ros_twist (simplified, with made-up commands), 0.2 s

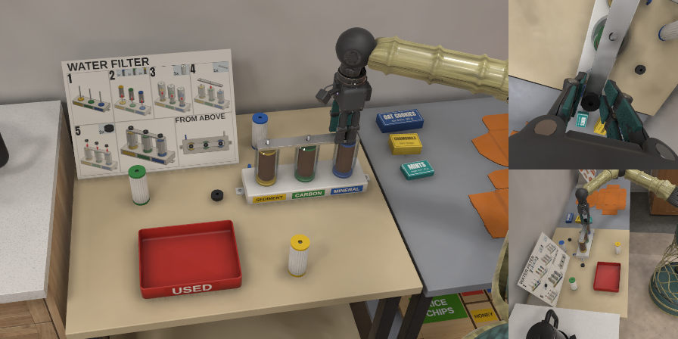R 661 -597 177, 0 0 -100, 77 -64 -1, 34. Camera 135 426 1132, 44 -57 -70, -78 -63 2

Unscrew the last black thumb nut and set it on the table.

twist: {linear: {x: -0.003, y: -0.030, z: 0.016}, angular: {x: -0.04, y: 0.00, z: 0.00}}
gripper: {position: 0.034}
